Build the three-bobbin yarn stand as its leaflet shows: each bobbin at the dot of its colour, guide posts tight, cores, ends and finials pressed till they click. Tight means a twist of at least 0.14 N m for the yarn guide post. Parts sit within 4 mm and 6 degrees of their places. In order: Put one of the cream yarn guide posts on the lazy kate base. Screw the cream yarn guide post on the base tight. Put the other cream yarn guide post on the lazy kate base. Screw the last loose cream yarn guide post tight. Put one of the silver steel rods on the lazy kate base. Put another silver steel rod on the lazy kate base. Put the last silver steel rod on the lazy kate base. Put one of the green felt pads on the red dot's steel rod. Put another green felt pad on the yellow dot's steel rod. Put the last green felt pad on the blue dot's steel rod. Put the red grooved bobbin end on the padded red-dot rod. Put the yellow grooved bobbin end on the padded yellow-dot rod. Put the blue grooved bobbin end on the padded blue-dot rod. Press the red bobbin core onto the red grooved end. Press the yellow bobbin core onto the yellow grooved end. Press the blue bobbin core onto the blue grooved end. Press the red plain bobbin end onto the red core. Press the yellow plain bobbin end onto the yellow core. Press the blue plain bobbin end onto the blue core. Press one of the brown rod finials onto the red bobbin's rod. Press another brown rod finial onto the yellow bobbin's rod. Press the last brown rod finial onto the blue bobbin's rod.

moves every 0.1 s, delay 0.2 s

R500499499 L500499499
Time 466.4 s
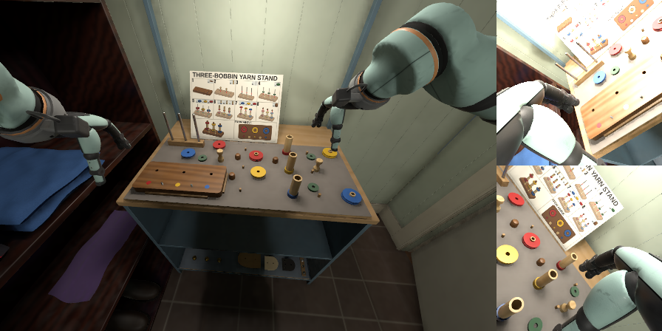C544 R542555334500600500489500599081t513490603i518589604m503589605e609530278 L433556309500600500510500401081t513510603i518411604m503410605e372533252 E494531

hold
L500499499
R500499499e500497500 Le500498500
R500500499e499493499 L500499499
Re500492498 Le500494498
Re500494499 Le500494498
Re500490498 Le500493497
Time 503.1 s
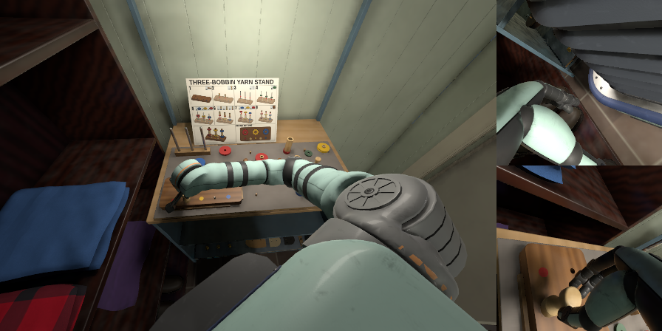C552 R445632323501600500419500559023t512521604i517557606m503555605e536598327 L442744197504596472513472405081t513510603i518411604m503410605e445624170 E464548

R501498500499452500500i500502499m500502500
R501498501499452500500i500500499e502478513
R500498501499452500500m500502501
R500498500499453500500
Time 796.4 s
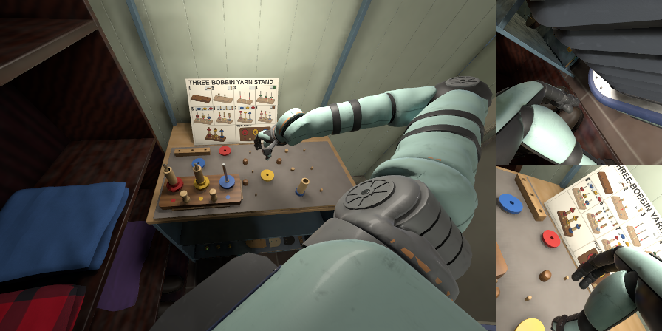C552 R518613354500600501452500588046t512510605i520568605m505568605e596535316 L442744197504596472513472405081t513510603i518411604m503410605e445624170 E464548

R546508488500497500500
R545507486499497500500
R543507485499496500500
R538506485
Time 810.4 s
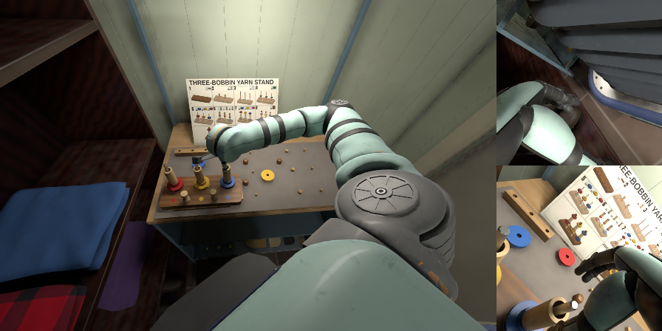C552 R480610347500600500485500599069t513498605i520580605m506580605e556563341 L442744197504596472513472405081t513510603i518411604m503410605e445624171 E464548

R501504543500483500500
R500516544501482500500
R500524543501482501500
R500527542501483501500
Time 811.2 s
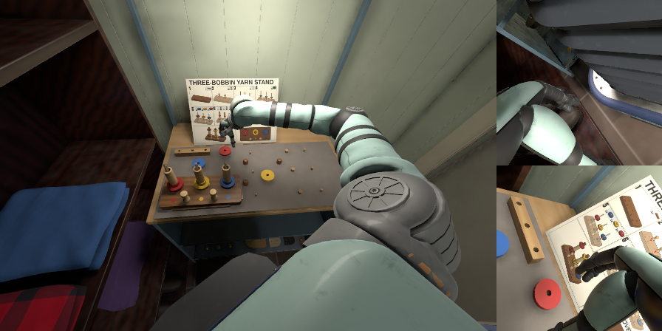C552 R480623384501600500438501578070t513498605i520580605m506580605e562570338 L442744197504596472513472405081t513510603i518411604m503410605e445624170 E464548

R500521527501489500500
R500518520501491501500
R500513513501494501500
R500506505
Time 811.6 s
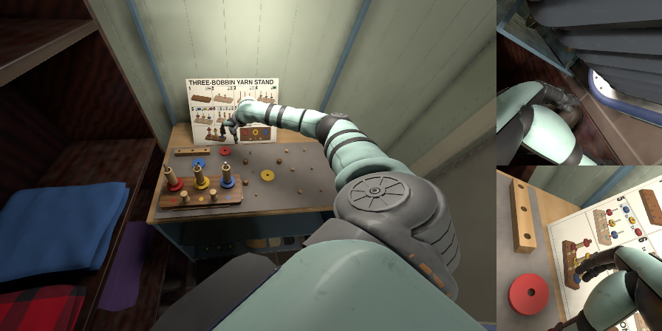C552 R480633397500600500425500566070t513498605i520580605m506580605e555574338 L442744197504596472513472405081t513510603i518411604m503410605e445624170 E464548

hold
hold
hold
hold
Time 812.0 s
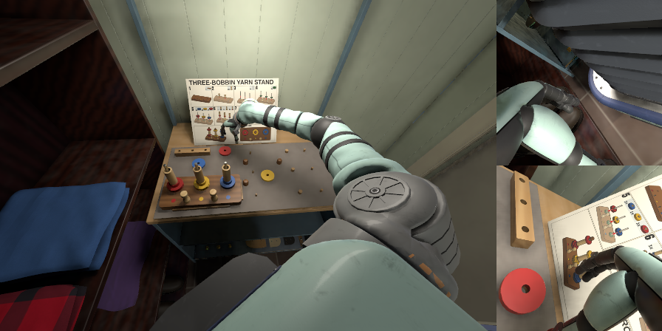C552 R480634398500600500424499565070t513498605i520580605m506580605e553576338 L442744197504596472513472405081t513510603i518411604m503410605e445624170 E464548

R494504493
R489510486
R487513483
R487514483
R492516488
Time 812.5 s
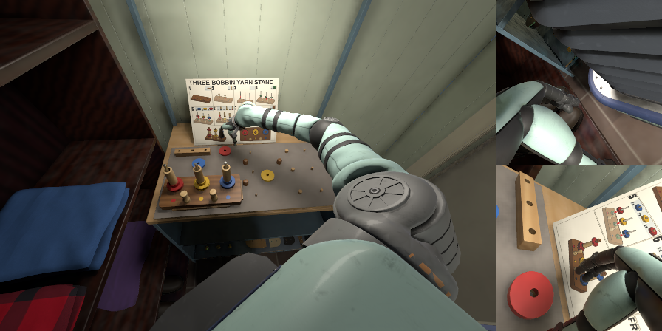C552 R477638395500600500424500565070t513498605i520580605m506580605e552578337 L442744197504596472513472405081t513510603i518411604m503410605e445624170 E464548

R497516494
R499513498
R500509499
R500505499
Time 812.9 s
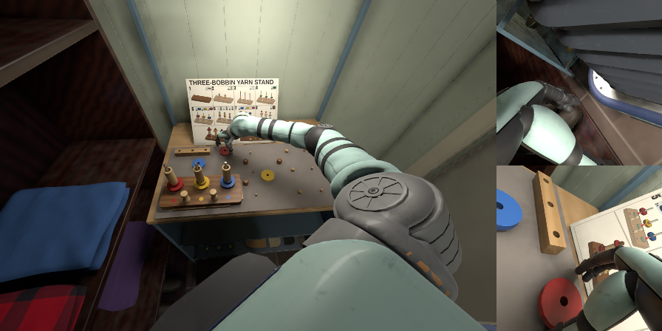C552 R474646391500600500424500565070t513498605i520580605m506580605e549582336 L442744197504596472513472405081t513510603i518411604m503410605e445624170 E464548

hold
hold
hold
Rt500503500i500496500m500497500
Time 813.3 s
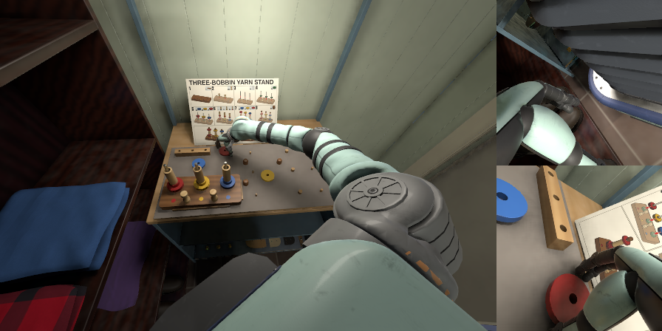C552 R473648391500600500424500565069t513498605i520580605m506580605e549583336 L442744197504596472513472405081t513510603i518411604m503410605e445624170 E464548

Rt500505500i500494500m500495500
Ri500494500m500495500
Rt500504500i500494500m500495500
Rt499504500i500494500m500495500
Rt499504500i500494500m500495500
Rt500504500i500494500m500495500
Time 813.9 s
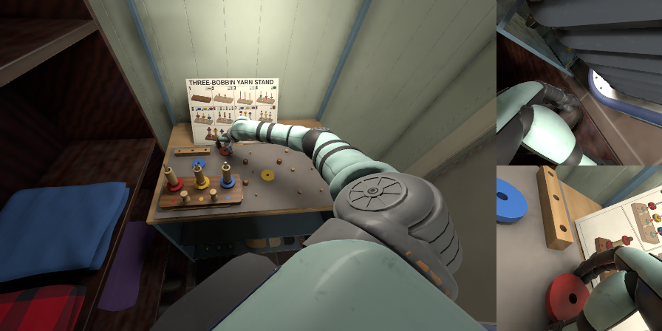C552 R473648391500600500424500565056t513504605i520572605m506573605e549583336 L442744197504596472513472405081t513510603i518411604m503410605e445624170 E464548

Rt500499500i499500500m500495500
Rt500504500i499498500m500499500
Rt501513500i499495500m500497499
Rt501521499i500491500m499494499
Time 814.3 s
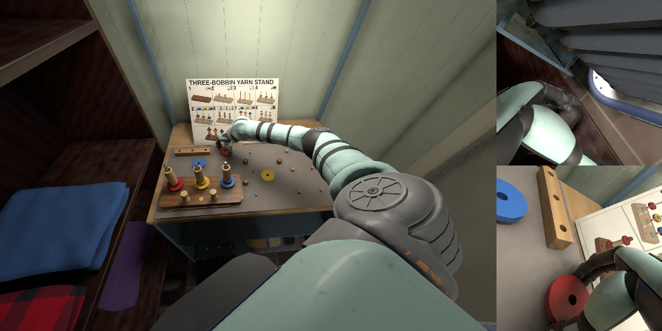C552 R473648391500600500424500565053t512504604i520569605m506570605e549583336 L442744197504596472513472405081t513510603i518411604m503410605e445624170 E464548

Rt501521498i500490499m499491498
Ri499488499m500490498
hold
hold
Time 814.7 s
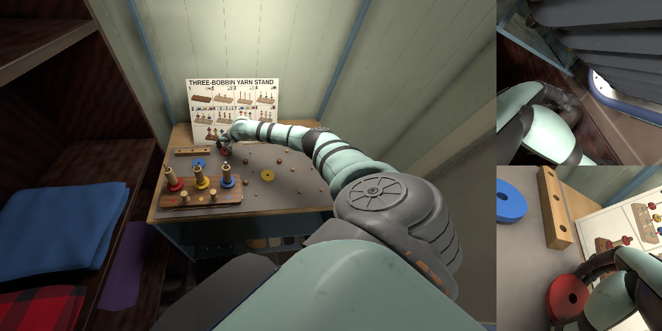C552 R473648391500600500424500565051t512506605i520569605m505570605e549583336 L442744197504596472513472405081t513510603i518411604m503410605e445624170 E464548

R500494498
R500490498
R498482496
R495474491500501500500
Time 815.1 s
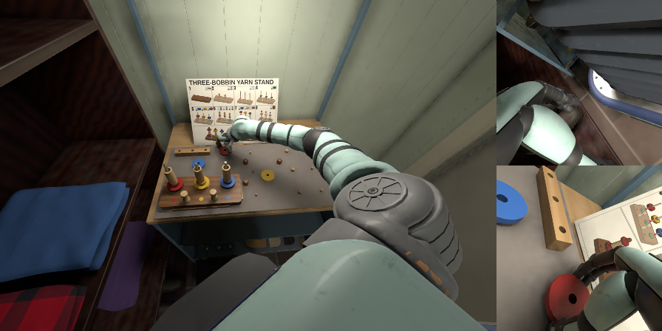C552 R474646391500600501424499565051t512506605i520569605m506570605e550582336 L442744197504596472513472405081t513510603i518411604m503410605e445624170 E464548

R488470482500503499500
R481469473500504500500
R478470469499505500500
R476470467499505500500
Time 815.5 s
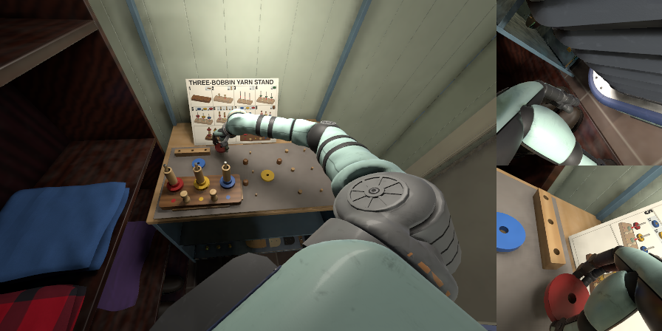C552 R468634384500600501427499568050t512506605i520569606m505568605e552578337 L442744197504596472513472405081t513510603i518411604m503410605e445624170 E464548

R476469466500505500500m500495500
R477470466500505500500e485490505
R476470466499505500500
R476470466499505500500
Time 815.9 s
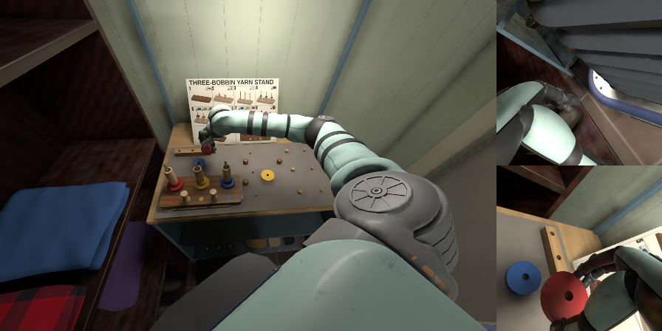C552 R458622369500600501432499574049t512507605i520569606m505568605e547575339 L442744197504596472513472405081t513510603i518411604m503410605e445624170 E464548

R477471467500505500500
R478472467500505499500
R480476470500504499500
R482481474500504500500
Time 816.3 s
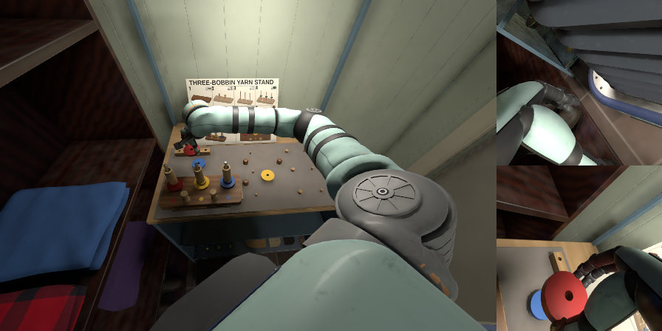C552 R447610355500600501439500579049t512507605i520569606m505568605e536571341 L442744197504596472513472405081t513510603i518411604m503410605e445624171 E464548

R485488478500503500500
R489493482500502500500
R494496490
R499498496499501500500
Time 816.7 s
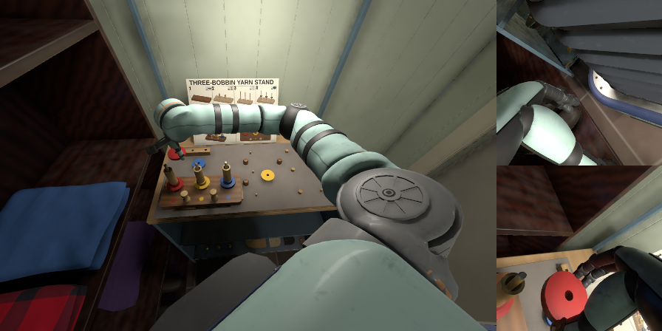C552 R440604345501600501442500582049t512507605i520569606m505568605e527568340 L442744197504596472513472405081t513510603i518411604m503410605e445624171 E464548

hold
hold
hold
hold
R493499494
